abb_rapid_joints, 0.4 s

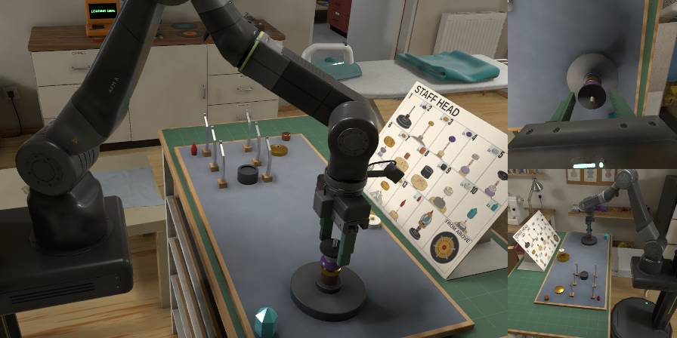R joints 26 41 77 0 62 -27, 514 -299 990, 0 0 -100, 0 -100 0, 62. Torso joints 490. Base. Camera 146 -908 1539, 28 82 -50, 95 -30 4
MoveAbsJ [26.4,41.0,77.0,0.0,62.1,-26.6], vmax, fine, tool0;
g_MoveTo 62.4;
Set_torso [489.7];
Set_base [0.0,0.0,0.0];

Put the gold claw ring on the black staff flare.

MoveAbsJ [25.8,39.0,75.7,0.0,65.4,-26.0], vmax, fine, tool0;
Set_base [0.0,-0.2,0.0];
